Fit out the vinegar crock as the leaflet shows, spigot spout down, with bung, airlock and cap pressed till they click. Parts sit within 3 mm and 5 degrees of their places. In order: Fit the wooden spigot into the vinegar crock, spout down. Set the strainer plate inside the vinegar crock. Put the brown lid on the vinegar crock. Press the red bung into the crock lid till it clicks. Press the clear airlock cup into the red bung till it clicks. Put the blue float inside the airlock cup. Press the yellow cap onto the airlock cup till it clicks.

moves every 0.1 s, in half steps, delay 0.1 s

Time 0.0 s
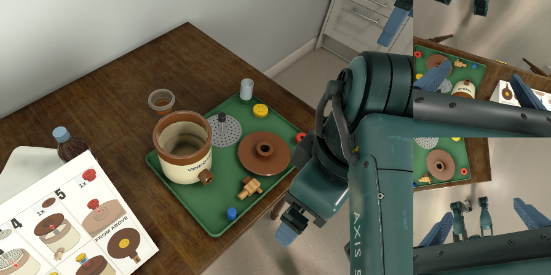C555 R591584368499600499570501572110e665543365 L535595284501600499430500428110e522551212

hold
B503502499
B512507497
B524513494
B536519491
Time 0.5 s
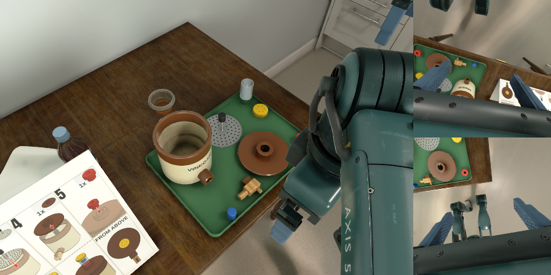C555 R587584369499600499571501571110e660543366 L531595286500600500430500429110e517551214

B546524489
B552528487
B556530486
B556530486
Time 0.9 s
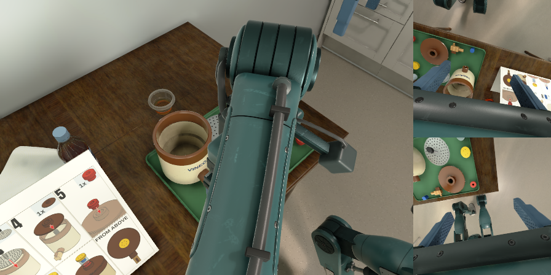C555 R571584377499600499573501569110e647543370 L512595296501600499427500431110e499551222

B554529487
B547526488
B539521490
B529516492
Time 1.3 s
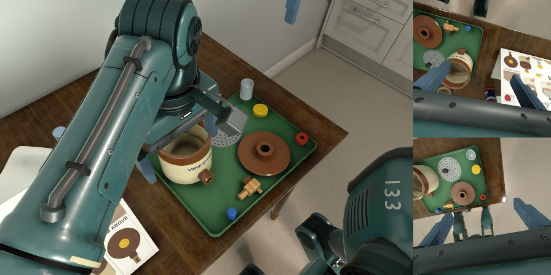C555 R551584386499600499575501566110e626543377 L489595307501600499425500434110e473551235

B518510495
hold
hold
hold
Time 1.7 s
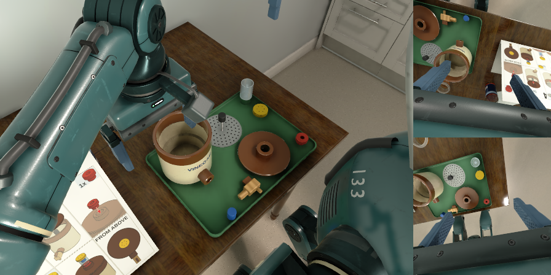C555 R546584389499600499576501565110e619543379 L483595311501600499424500435110e463551240

hold
hold
hold
R501510494500498502500 L510510502500506500500
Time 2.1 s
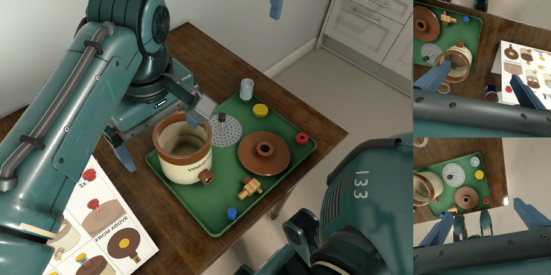C555 R546584389499600499576501565110e619543379 L483595311501600499424500435110e464551240

R500524486502496502480 L521526505500514500493
R500544474505494505500 L536546511500526500500
R498560464507490507460 L547562515500538500481
R497572458509486509465e523512506 L557574515500550500500
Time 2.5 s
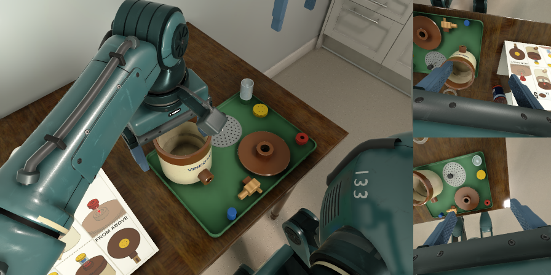C555 R546591385497600502574501567094e621544380 L489602313501600499416500446099e463552242

R497578456512484510461e519510505 L559580517502558500476
R499574456512484510500e515510506 L561584517502566500500
R500568460509486509500e507510507 L561586517500570500474
R499550470505490505500e501506504 L559586517500570500500
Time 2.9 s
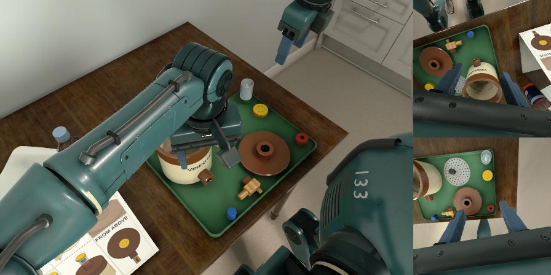C555 R546606376489599509566500575058e625546382 L501619316500600500401500487066e461556252

R499534480503494504500 L557588517500570500476e501524573
R498516490 L555588516502568500500e505528574
L553592514502568500484e508536578
L549594513500564500500
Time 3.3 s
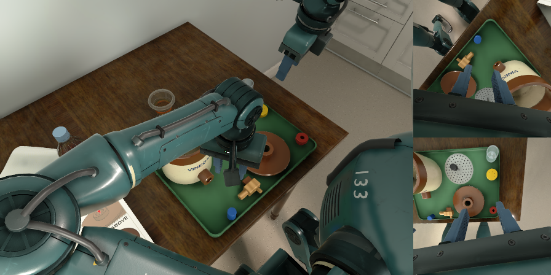C555 R546613372487598511563500578050e625547382 L513638319500600500407500537033e461561267

L542594512500560500500
L532592509502550500500
L521586507502540500500
L511566504500524500500e509534533
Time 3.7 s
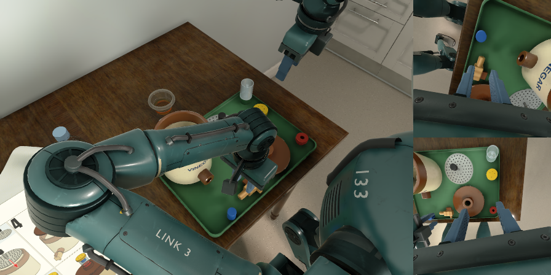C555 R546613372487599511563500578050e625547382 L521657321500600500430500572028e463571283

L504542501
L500522500
hold
hold
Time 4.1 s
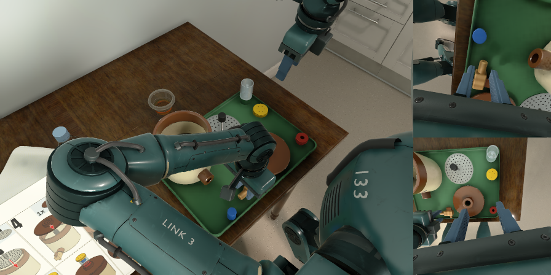C555 R546613372487599511563500578050e625547382 L522665322500600500435500576028e464577287

hold
hold
L498514498
L495530497500498502500
L496538499
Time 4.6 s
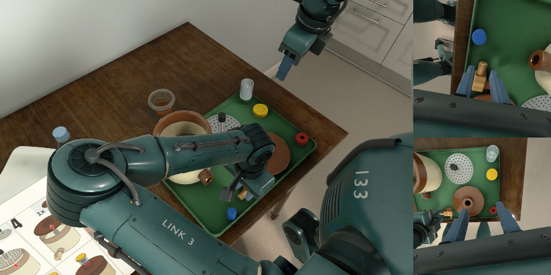C555 R546613372487599511563500578050e625547382 L522667321500600500435500576028e464578287

L498534500
L500520500
L500506500
hold
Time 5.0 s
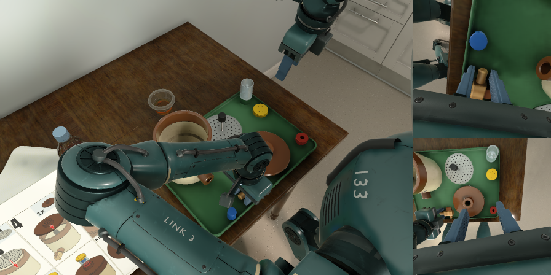C555 R546613372487599511563500578050e625547382 L521673321500600500435500576028e464582289

L500500500500500500472
hold
hold
hold
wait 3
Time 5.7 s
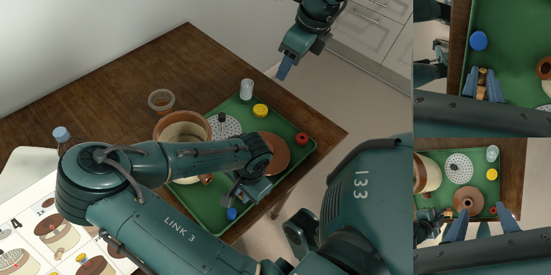C555 R546613372487599511563500578050e625547382 L521673321500600500435500576015e464582289

hold
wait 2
L500484500
L500464500502502500500
L497436509508510497500
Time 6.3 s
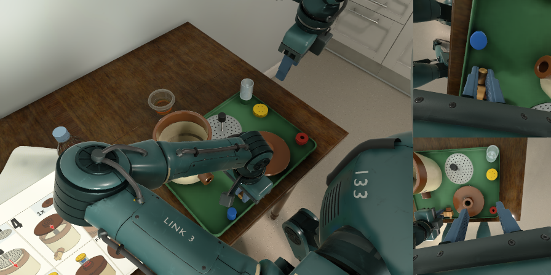C555 R546613372487599511563500578050e625547382 L521671321499600500435500576015e464581289

R500500498500500502500 L495414519515522496500e487450455
R491502491495498509500 L488404538530540495500e480450436
R481502483488496516500 L484408553542556495500e474466423
R467504471478492530500 L479416562548562499500e474484421
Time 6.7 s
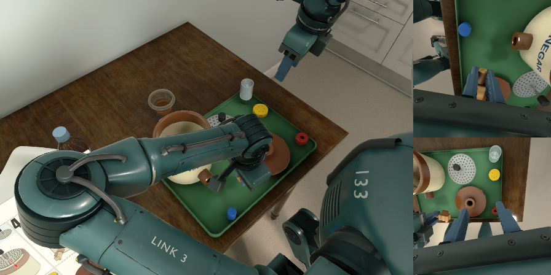C555 R544613370481598507562507578050e626549383 L519651329506598520457485589015e460571275

R458504462470490541500 L477422562549560502500e476496427
R455504458463488550500 L478424564552558508500e480502434
R453502457460486555500 L478424566552556512500
R453500457462486555500 L476422567551552516500
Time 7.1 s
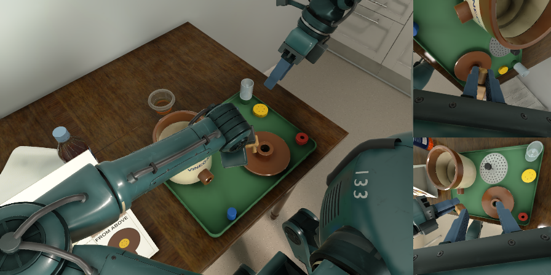C555 R536613363454587485549540577050e632557387 L515637340516587546492454589015e456570264

R457500460465488550500 L475428563547542519500
R467498469474492539500 L481442549537530515500
R476500477484494525500 L487462534524518508500
R488500488492496511500 L493480517511508504500
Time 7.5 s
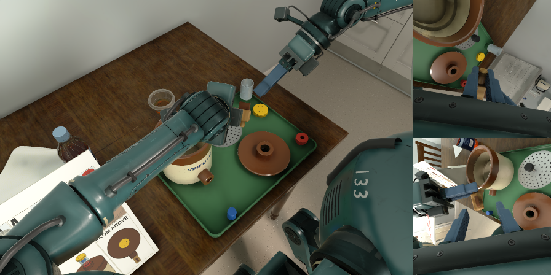C555 R528613355431563464527568568050e638572392 L511623352522572565521431569015e455572257

R495500495
hold
L502502500500500500500
hold
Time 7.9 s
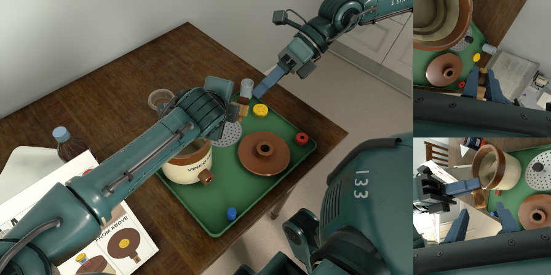C555 R527613354430560461523571567050e637574393 L510621354523571567523429567015e454572257

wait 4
R502500500
hold
hold
hold
R487506494498500502500
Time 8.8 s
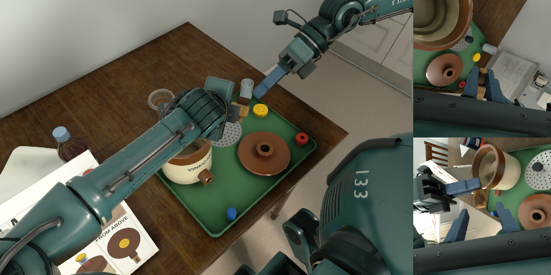C555 R527613354430560461524571567050e637574393 L510622354523571567523429567015e454572257

R474514486497498505500e473492506
R462526480
R458532476
R464530479
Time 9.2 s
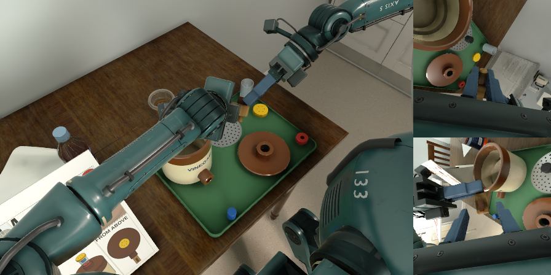C555 R521617351429558460522572566050e632573394 L510622354523571567523429567015e454572257

R475522486
R487510494
R495504497
hold
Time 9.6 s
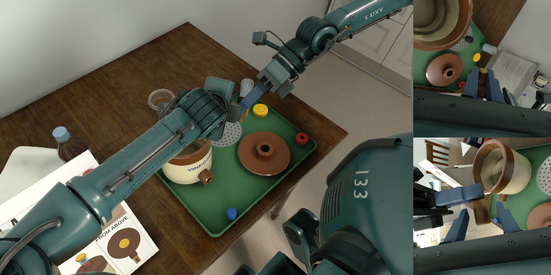C555 R516621348429558460522572566050e623571395 L510622354523571567523429567015e454572257

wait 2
R500498500500500500460
R500498500500500500460
R500500500500500500460
R500500500500500500460
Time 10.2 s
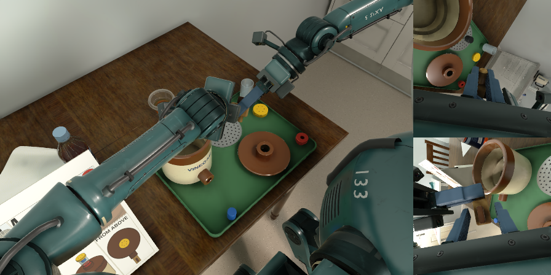C555 R516620348429558460522572566041e623571395 L510622354523571567523429567015e454572257

hold
hold
R500500500
hold
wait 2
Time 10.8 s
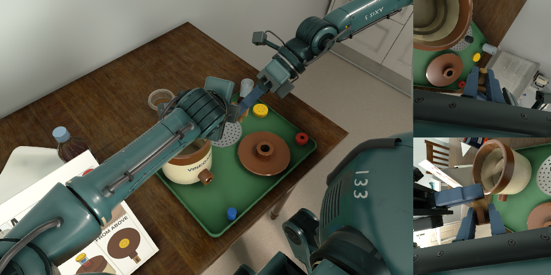C555 R516621348429558460522572566023e623571395 L510622354523571567523429567015e454572257

L502500500500500500526
hold
L500500500
hold
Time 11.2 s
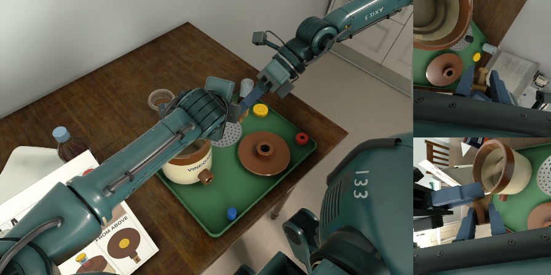C555 R516620348429558460522572566023e623571395 L511622354523571567523429567034e454572257

hold
hold
L499494494
L496484485
L487468468
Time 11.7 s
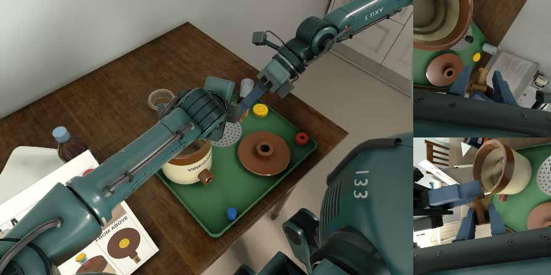C555 R516621348429558460522572566023e623571395 L510621353523571567523429567041e454572256

L478452451
R497502494502502498500 L468446436498500500500e501494413
R494506485507506495500 L454452426e505506400
R490510475511508494500 L453464430496500501500
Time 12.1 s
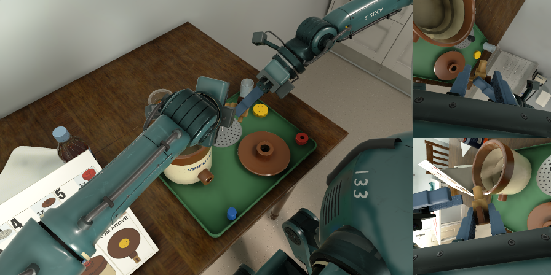C555 R516621348430559461523571566023e621566394 L505611342523571567523430567041e455571238

R490512473513508492500 L461474445
R491514479513510492500e440398439 L472484464496502501500
R493514479513510492500e439408433 L475488469
R494514475511508490500e454456463 L475488469498500500500
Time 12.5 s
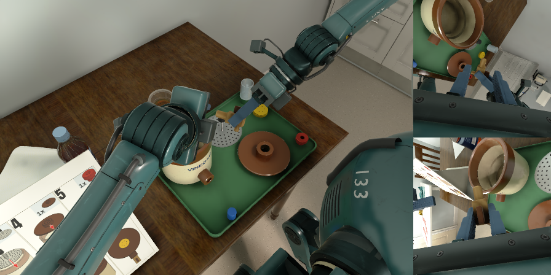C555 R514624343431566471531563571023e609546382 L497606331523572565524431568041e456575226

R491518469516514485500e450502494 L468484461498500502500
R483530456529526479500e407498476 L453480445496500503500
R477538441542534473500 L438476425494498501500
R475544431546536471500 L430478414494498501500
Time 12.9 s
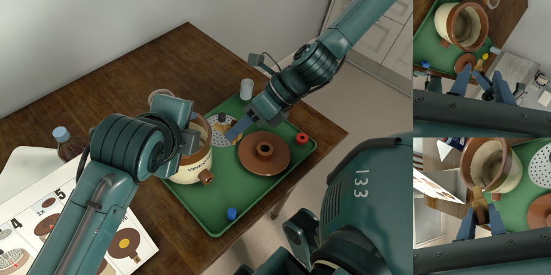C555 R513628337437576487545550574023e598545379 L491603323522573564525432569041e458579218

R482548436544534471500 L430484418494500501500
R487552445540530473500 L436494425
R493552457533524477500e401530398 L445504436496500501500
R498542474520516485500e434544454 L463516457
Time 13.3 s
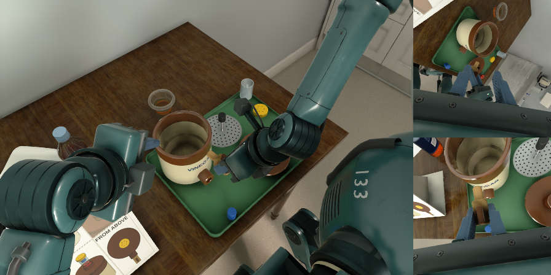C555 R508638324456585528570513570023e567541351 L477599306522575562525434571041e464588204

R500528490511508492500e460540490 L480518479
R500514498 L493514493
R500504498
hold
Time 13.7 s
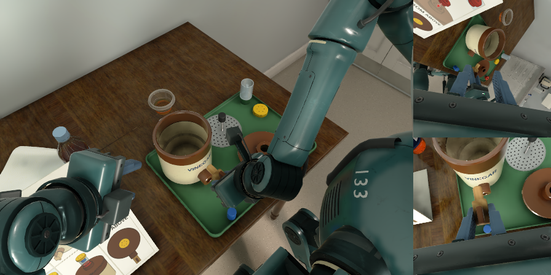C555 R508645321465584540576500565023e557548345 L471602300521576561525435572041e467592199

hold
hold
R500514502e492518513
R503532504e482540525
R503556506500500498500e472564531
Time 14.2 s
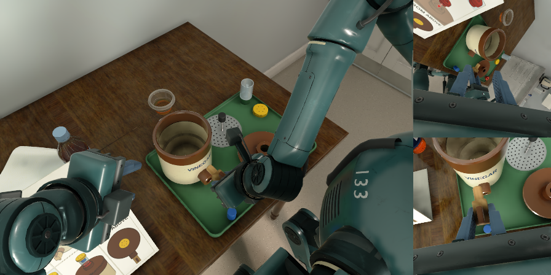C555 R508646321465585540576500566023e557550346 L472602300521576561525435572041e467592199

R503572508e469580533
R503578508e471590535
R503570506e480588538
R503552504498502500500e489574530
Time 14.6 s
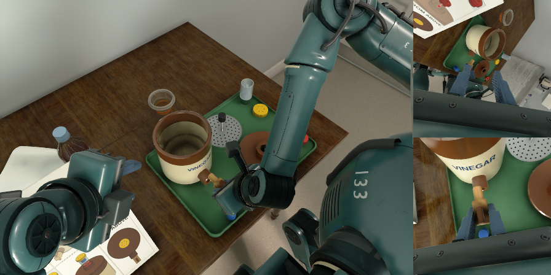C555 R508659322466585540575499566023e550566353 L471602300521576561525435572041e467592199

R502536502e493560521
R497518505e499542516
R493506509e505526519
R490500514e507518517
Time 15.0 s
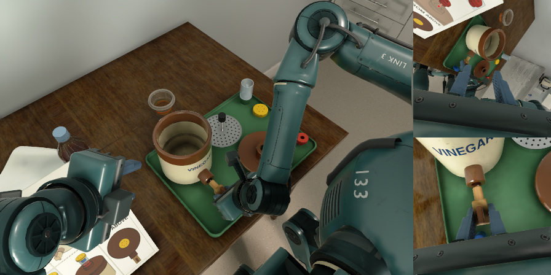C555 R508668323466585540576500565023e549579358 L472602300521576561525435572041e467592199

R488500514e506514515
R487500518e506508511
R487500518e505504509 L500500500
R486500516
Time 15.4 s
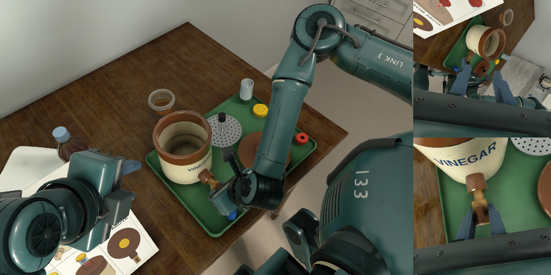C555 R506668326466585539576500565023e550581362 L472602300521576561525435572041e467592199

R488500516
R493500509
hold
hold
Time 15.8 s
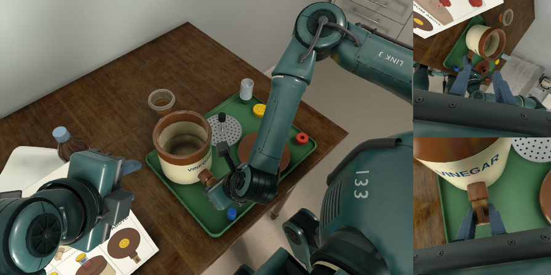C555 R504668328466586539576500565023e551582363 L472602300521576561525435572041e467592199

R497500505502500500519
hold
hold
hold
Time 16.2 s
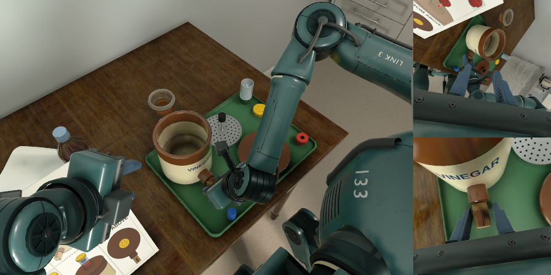C555 R503668329466585540576500565042e551582363 L472602300521576561525435572041e467592199

R502498498
R507486493
R512468486
R516440483498500498500
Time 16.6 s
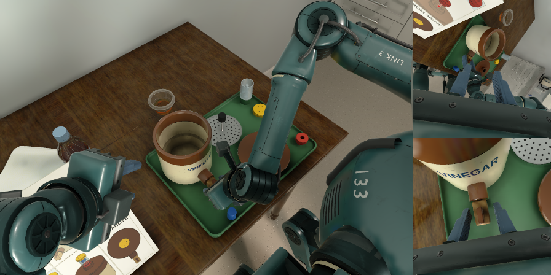C555 R504666328466585540576500565042e551581363 L472602300521576561525435572041e467592199

R518418485493500495500
R517402503489502492500
R514400526486502488503
R513410555483500484500
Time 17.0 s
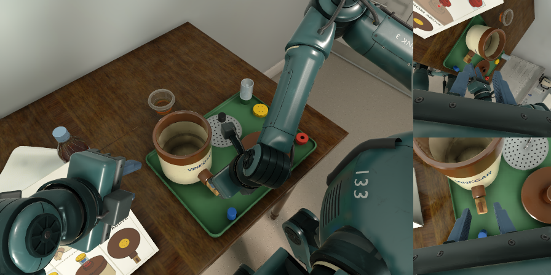C555 R508648327470589535576500565043e556572366 L472602300521576561525435572041e467592199

R512426575481500483500
R508448592479500483500
R508466604479502481504
R507486610479502481500
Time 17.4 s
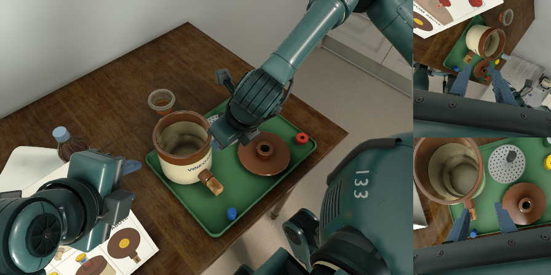C555 R510634343481596521576501565049e572567380 L472602300521576561525435572041e467592199

R507504610481500481500
R506524606483500482500
R506540600483500484500
R504560580486500486500
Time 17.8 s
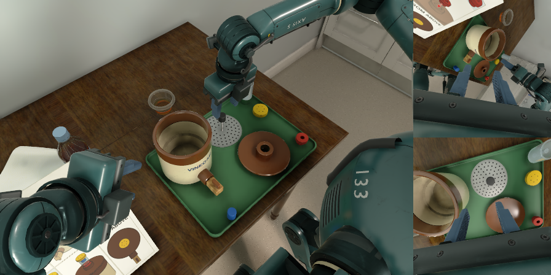C555 R511637368495600506576500564049e584576390 L472602300521576561525435572041e467592199

R505574558488500490500
R502568528493500495500
R502550510498500498500
R498524500
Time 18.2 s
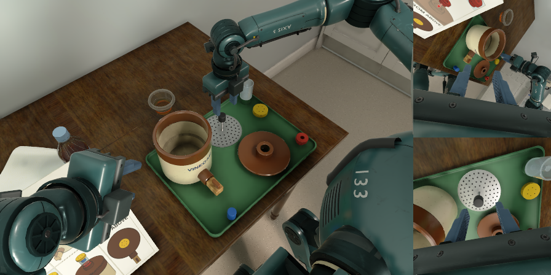C555 R512649376500600499577501564049e584583391 L472602300521576561525435572041e467592199

hold
R500500498
hold
R500500500
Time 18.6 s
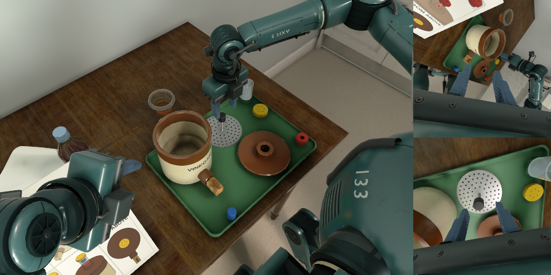C555 R512651376500600499577500564049e584585392 L472602300521576561525435572041e467592199

R494506499
R489516496
R491528495
R496534499
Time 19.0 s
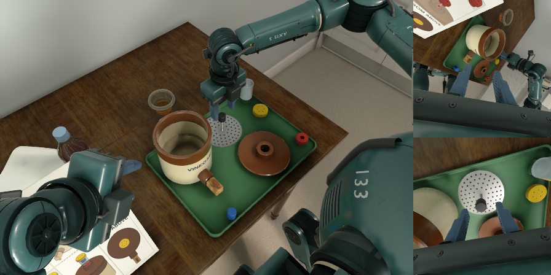C555 R510653375500600500576500564049e582586391 L472602300521576561525435572041e467592199

R500532500
R500524498
R500512498
R500504500
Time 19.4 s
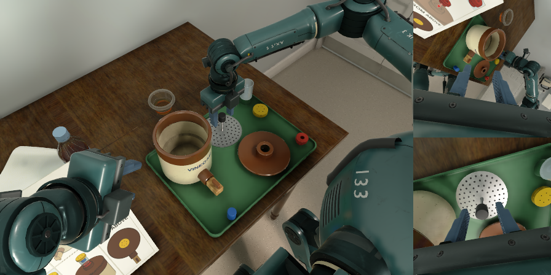C555 R510659375500600500577500564049e581589391 L472602300521576561525435572041e467592199

hold
R500500500500500500460
R500500500500500500460
R500500500500500500460
R500500500500500500463
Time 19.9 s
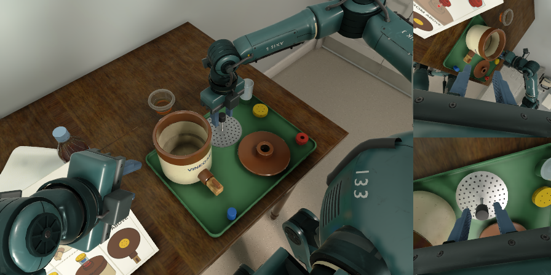C555 R510659375500600500577500564033e581589391 L472602300521576561525435572041e467592199

hold
hold
hold
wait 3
R500484500
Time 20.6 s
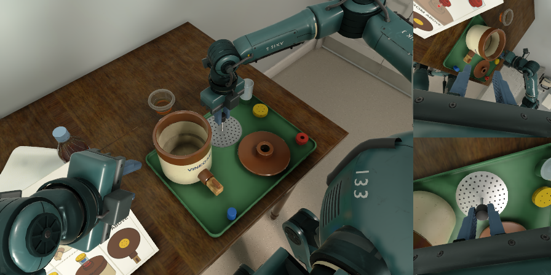C555 R510659375500600500577500564020e581589391 L472602300521576561525435572041e467592199

R500466500
R501440504
R505420505
R505402507e514448498
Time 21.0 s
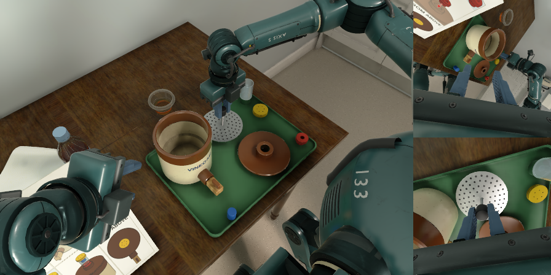C555 R510648376500600500577500564020e583584391 L472602300521576561525435572041e467592199

R505394505e513442494
R500394502
R493394493
R483398480
